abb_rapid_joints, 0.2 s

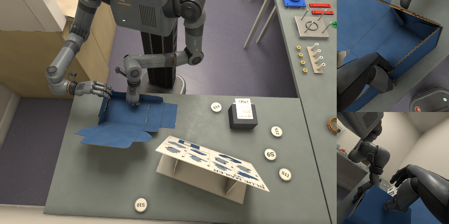R joints 8 30 -7 105 115 -86 -72, 432 -84 151, -13 73 -67, -10 66 74, 53, tips 17 9 124, 26 79 125, 6 79 125, -15 79 121. L joints -2 12 -54 118 -11 -97 58, 357 9 17, -30 -4 -95, -95 -10 30, 0, tips 17 -40 122, 24 -54 121, 6 -54 122, -13 -53 120. Torso joints 652. Base. Camera 813 361 1020, -39 -13 -91, -30 95 -1
T_ROB_R: MoveAbsJ [7.8,30.2,-6.5,104.5,115.5,-85.5,-72.1], vmax, fine, tool0;
T_ROB_R: g_MoveTo 53.3;
T_ROB_R: Set_thumb [16.6,9.4,123.8];
T_ROB_R: Set_index [26.5,79.3,124.9];
T_ROB_R: Set_middle [5.6,79.3,124.6];
T_ROB_R: Set_ring [-15.5,79.2,121.2];
T_ROB_L: MoveAbsJ [-2.0,12.1,-53.7,117.6,-11.0,-96.5,58.3], vmax, fine, tool0;
T_ROB_L: g_MoveTo 0.0;
T_ROB_L: Set_thumb [16.6,-39.6,121.6];
T_ROB_L: Set_index [24.2,-54.3,121.5];
T_ROB_L: Set_middle [5.6,-54.1,122.0];
T_ROB_L: Set_ring [-13.1,-52.7,119.5];
Set_torso [651.7];
Set_base [0.0,0.0,0.0];

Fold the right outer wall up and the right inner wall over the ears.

T_ROB_R: MoveAbsJ [7.9,29.7,-7.9,104.5,113.5,-84.5,-72.7], vmax, fine, tool0;
T_ROB_R: g_MoveTo 48.8;
T_ROB_R: Set_thumb [16.5,14.1,123.8];
T_ROB_R: Set_index [26.4,79.0,124.9];
T_ROB_R: Set_middle [5.6,79.1,124.5];
T_ROB_R: Set_ring [-15.9,78.9,121.2];
T_ROB_L: MoveAbsJ [-2.2,12.1,-53.7,116.9,-10.3,-96.5,58.1], vmax, fine, tool0;
T_ROB_L: Set_thumb [19.9,-61.8,111.4];
T_ROB_L: Set_index [23.4,-45.5,118.4];
T_ROB_L: Set_middle [5.6,-51.0,120.6];
T_ROB_L: Set_ring [-13.3,-51.7,119.1];
